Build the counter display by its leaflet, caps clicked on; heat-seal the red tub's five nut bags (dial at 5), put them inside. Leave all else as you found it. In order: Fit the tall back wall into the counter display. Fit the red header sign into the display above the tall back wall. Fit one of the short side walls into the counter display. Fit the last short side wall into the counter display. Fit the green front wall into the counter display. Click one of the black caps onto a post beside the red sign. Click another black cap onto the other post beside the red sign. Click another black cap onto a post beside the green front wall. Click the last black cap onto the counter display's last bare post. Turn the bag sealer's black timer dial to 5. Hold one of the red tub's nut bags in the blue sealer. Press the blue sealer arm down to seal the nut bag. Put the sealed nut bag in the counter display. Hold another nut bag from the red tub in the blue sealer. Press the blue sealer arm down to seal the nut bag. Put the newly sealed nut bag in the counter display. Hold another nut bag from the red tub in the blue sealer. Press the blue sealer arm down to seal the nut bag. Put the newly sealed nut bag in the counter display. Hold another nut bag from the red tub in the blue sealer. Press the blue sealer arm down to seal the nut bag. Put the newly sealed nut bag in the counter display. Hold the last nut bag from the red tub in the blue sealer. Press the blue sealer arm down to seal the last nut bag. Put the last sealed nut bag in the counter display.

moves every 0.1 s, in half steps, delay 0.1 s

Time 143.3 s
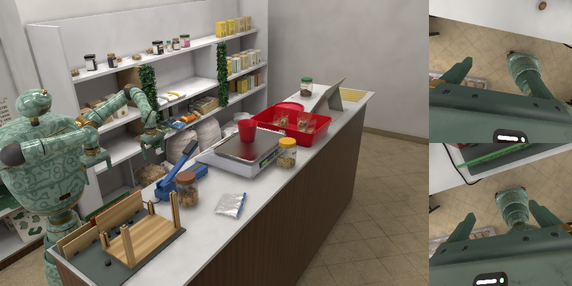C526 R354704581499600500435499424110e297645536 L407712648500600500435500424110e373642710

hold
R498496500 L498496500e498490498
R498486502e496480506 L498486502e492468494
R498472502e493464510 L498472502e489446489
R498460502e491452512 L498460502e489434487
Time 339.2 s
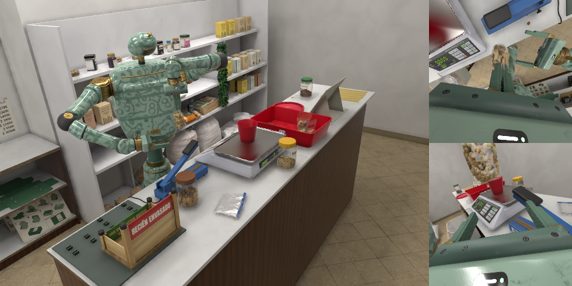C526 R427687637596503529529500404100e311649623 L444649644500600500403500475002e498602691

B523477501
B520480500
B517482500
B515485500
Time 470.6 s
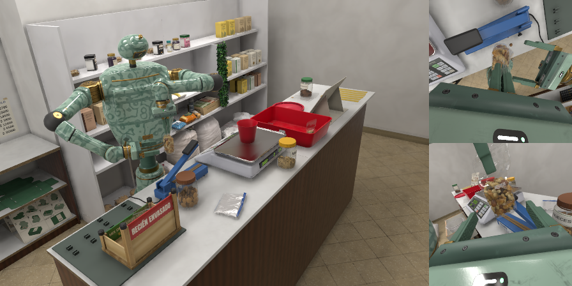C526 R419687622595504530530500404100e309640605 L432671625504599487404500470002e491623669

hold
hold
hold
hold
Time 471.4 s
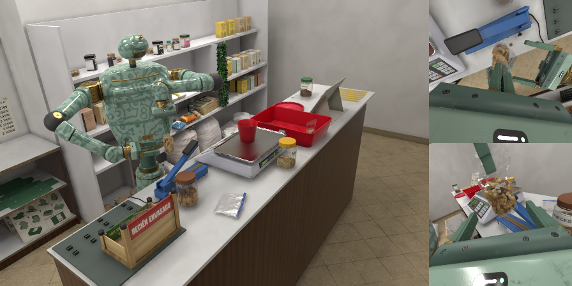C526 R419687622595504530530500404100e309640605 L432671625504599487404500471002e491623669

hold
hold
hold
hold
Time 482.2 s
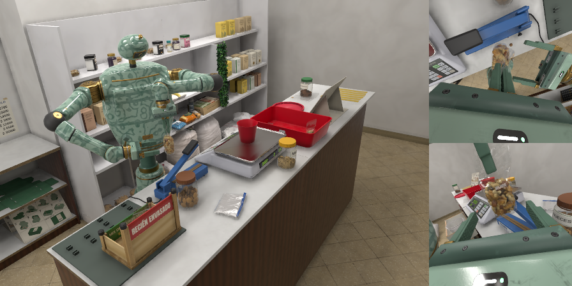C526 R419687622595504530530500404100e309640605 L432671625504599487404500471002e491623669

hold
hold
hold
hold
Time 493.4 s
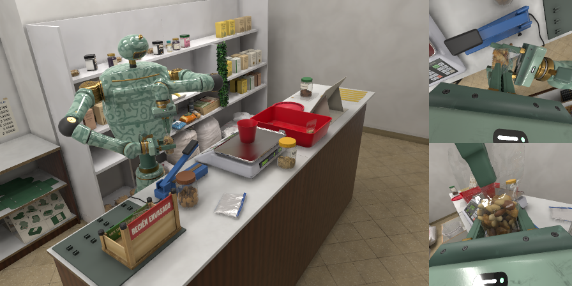C526 R439686628596503529529500404054e324647604 L432671625504599487404500471002e491623669

hold
hold
hold
hold
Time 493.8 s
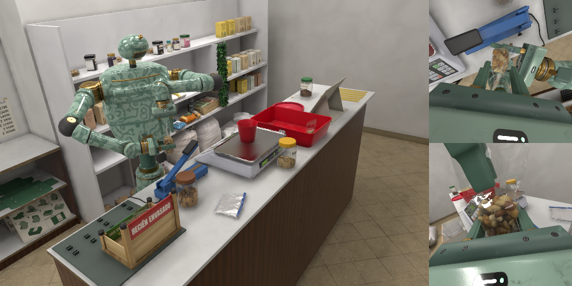C526 R439686628596503529529500404053e324647604 L432671625504599487404500471040e492623669

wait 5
L500470500
L500438500
L500412502e494440508
R498502502500500502500 L504408504500498500494e495442512
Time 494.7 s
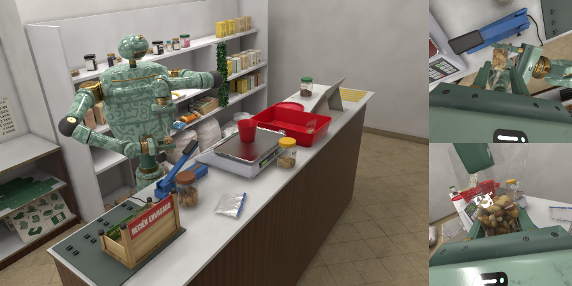C526 R439686628596503529529500404053e324647604 L432662625504599486404500471040e491615670

R496510506497502510500 L525446509500488508500
R493518510495504520500 L547494515497478514490
R491522512495506524500 L555522517497474516500
R491524514497506524500 L551530515497478516500
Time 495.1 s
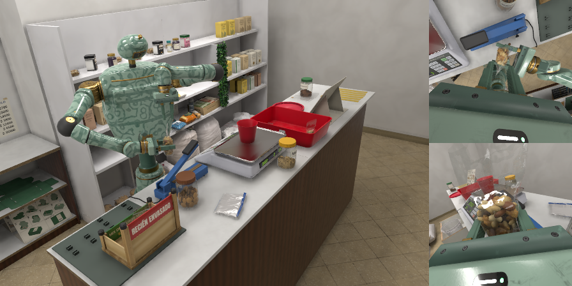C526 R438689629595513527527501404053e321647605 L438654627499599485408493461028e498614678

R489524517497504526500e456582530 L545530515497480516494
R485524517495504526500e449624553 L545532515497478514500
R479526511494504528500e463604552 L547532515495478514500
R482528505492508530500e486556531 L551532515495476516493
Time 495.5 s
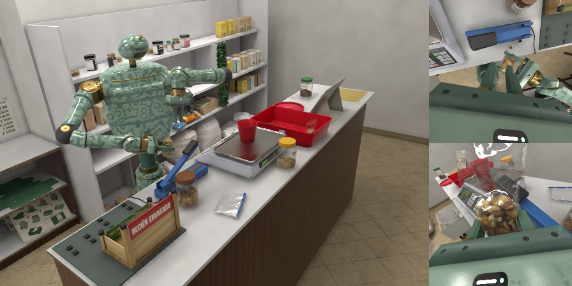C526 R435694633592531523524502403053e313666613 L449661630490598482417482447022e507623689

R485530511492508532500 L561538516497474518500
R487534515492510536500 L559548511497474518500
R485534515492510538500 L540562500497478516500
R483532515492510538500 L515568489497484510500
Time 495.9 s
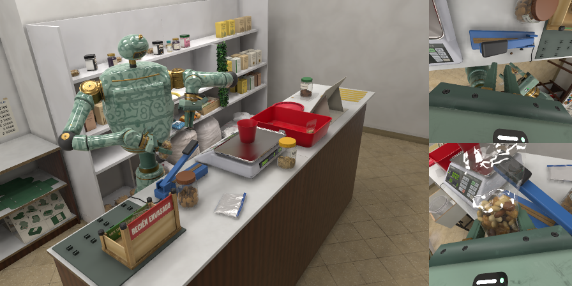C526 R432701635583553516517502402053e315670614 L460670633482595476431470434015e514632703

R483532513492508538500 L495560482
R487534513494510536500 L487544481498498502497
R489532513498516532500 L491524489
R493530516502524528500
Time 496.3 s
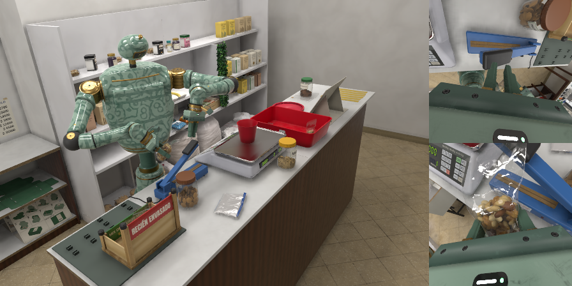C526 R429708638567574507510501400053e323669613 L460682629480594474435467431012e513638702

R495528514503530522500
R497530512503532518500
R497530512505534518500
R499528512507534518500
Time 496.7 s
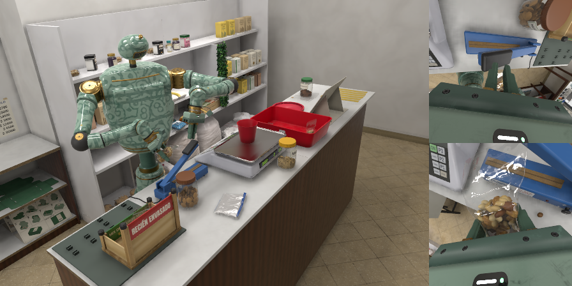C526 R428714641555583496488503401053e332672615 L460682629480594474435467431012e513638702

R501528512505534518500
R503528512505534518500
R503528512505534518500
R503526510505534516500
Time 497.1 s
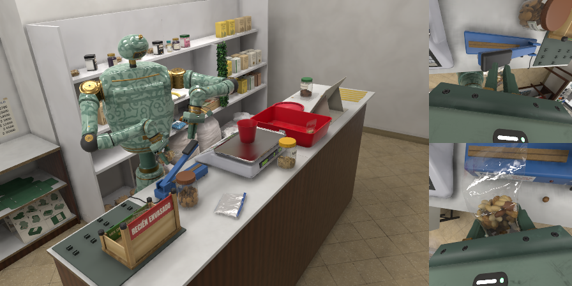C526 R429721643541590487463504407053e342675618 L460682629480594474435467431012e513638702

R504524508505534516500
R508524502505532516500
R523526489505524516500
R538526474507514514500
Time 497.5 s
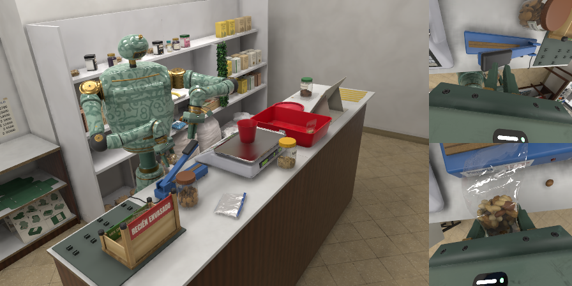C526 R430726644526595483442501419053e352677622 L460682629480594474435467431012e513638702

R544522460509506513500
R537518456511502513500
R514516467517500519500
R493514480519498523500
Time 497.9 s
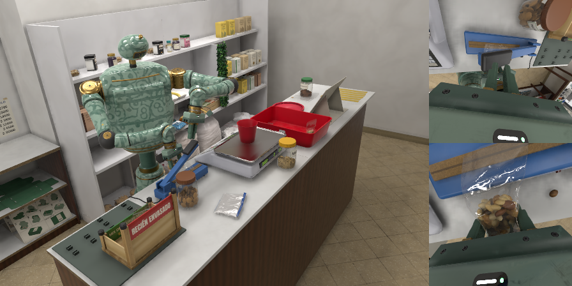C526 R438732636512599491438500422053e360674625 L460682629480594474435467431012e513638702

R487510487517498521500
R490506491513500515500
hold
R498500500502500502500
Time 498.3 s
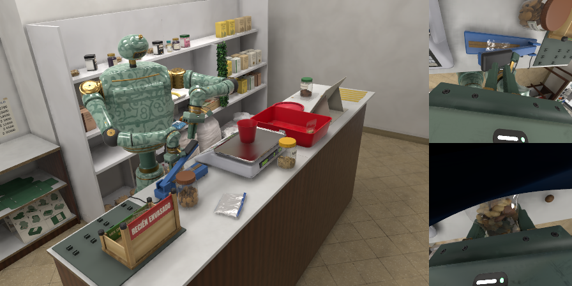C526 R436734634501600500439501421053e364672626 L460682629480594474435467431012e513638702

hold
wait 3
R500500500
R500500498
hold
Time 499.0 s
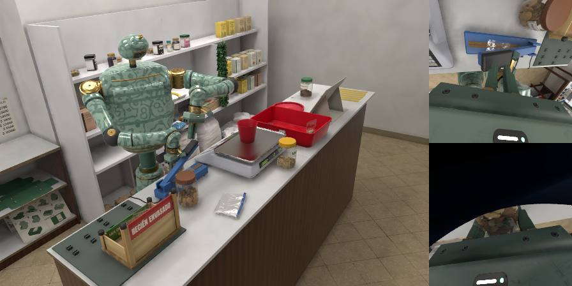C526 R436734634500600500439501421053e364672626 L460682629480594474435467431012e513638702

R500500500
hold
hold
hold
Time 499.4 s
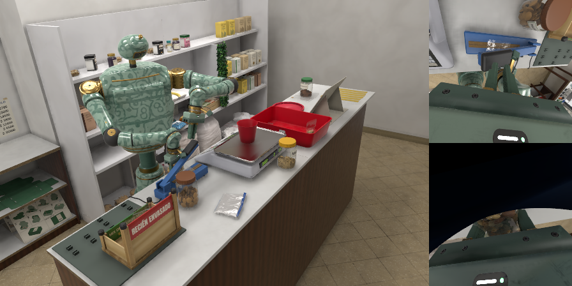C526 R436734633500600500439501421053e364672626 L460682629480594474435467431012e513638702

hold
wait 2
L502524502
L504552506
L509566513
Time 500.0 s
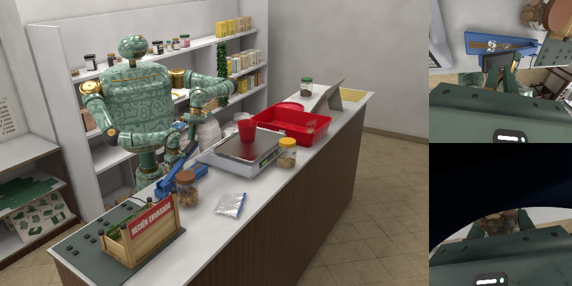C526 R436734633501600500439501421053e364672626 L460687630480594474435467431012e513641703

L513568517
L515570519
L513570519
L511564517
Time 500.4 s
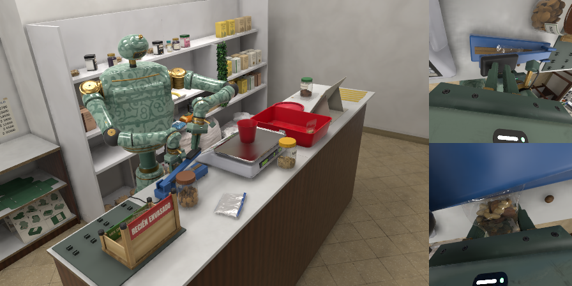C526 R436734633501600500439501421053e364672626 L463704634480594474435467431012e513647708

L507560512
L505554510
L504546508
L502528506
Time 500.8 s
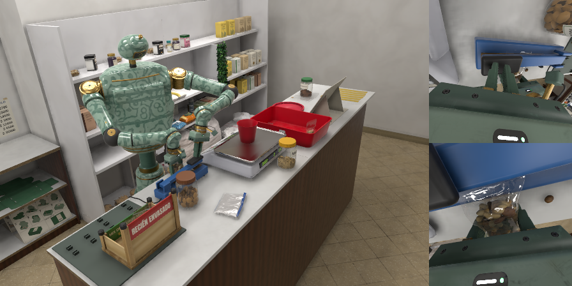C526 R436734633500600500439501421053e364672626 L464713635480594474435467431012e513652711

hold
hold
hold
hold
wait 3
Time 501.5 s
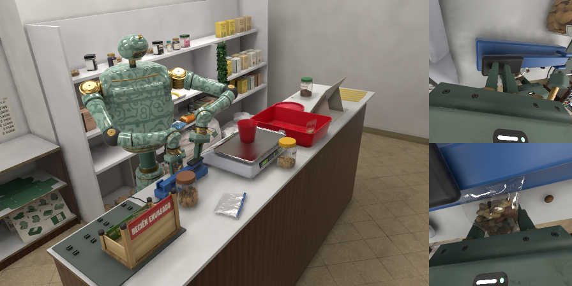C526 R436734633501600500439501421053e364672626 L465713635480594473435467432011e513652711

hold
hold
hold
hold
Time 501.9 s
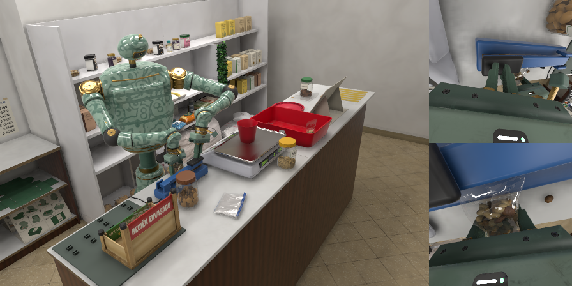C526 R436734633501600500439501421053e364672626 L465713635480594473435467431011e513652711

hold
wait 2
L500508504
L500492502
L498472500
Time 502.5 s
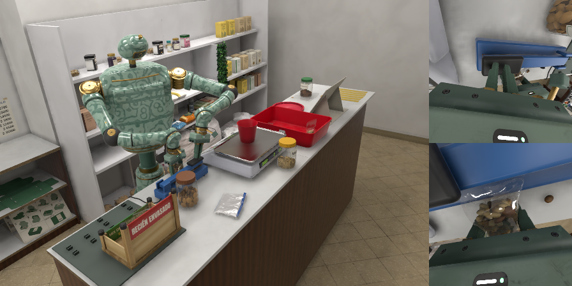C526 R436734633501600500439501421053e364672626 L465713635480594473435467431011e513651711

L494448496
L490432491
L487426485
L485426479
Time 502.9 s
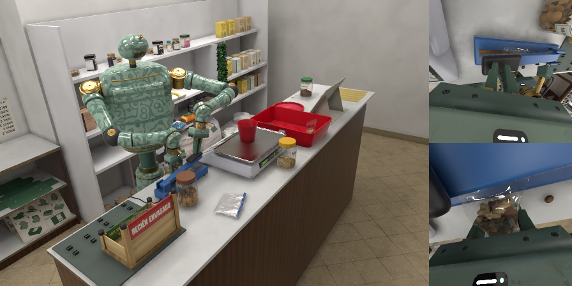C526 R436734634500600500439501421053e364672626 L463701634480594474435467431012e513646708

L485422479
L487422481
L491432487
L494448494500500498500
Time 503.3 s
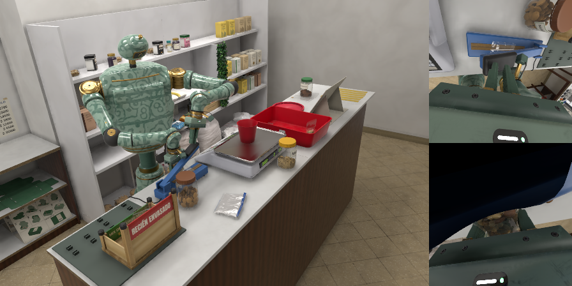C526 R436734633500600500439501421053e364672626 L460686630479594474435467431012e513639703

L496470498
hold
hold
hold
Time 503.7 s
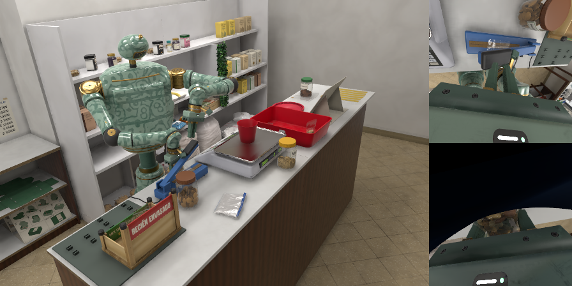C526 R436734633500600500439501421053e364672626 L460681629480595474435468431012e513637701

R481490515494500496500
R464480528489500489500
R456468532483500481500
R458458530481498475500
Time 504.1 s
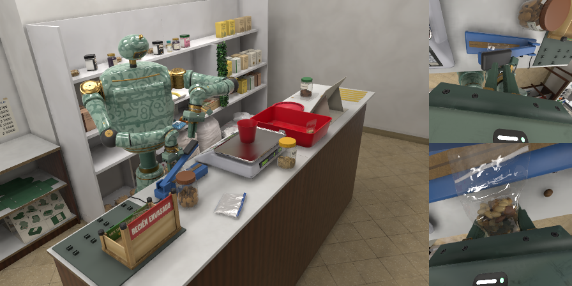C526 R432731637506600495438500421053e356673622 L460681629480595474435468431012e513637701

R471458518482492471500
R486460505484484471500
R494462498484480473500
R498458494484480473500
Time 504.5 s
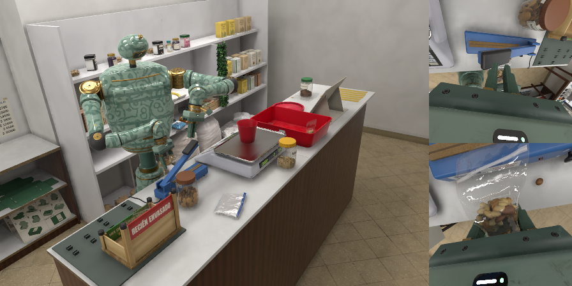C526 R427723640528595484445502417053e344674618 L460680629480595474435468431012e513637701

R500458492484480471500
R503456488484480471500
R505456486484480471500
R509456486486478471500
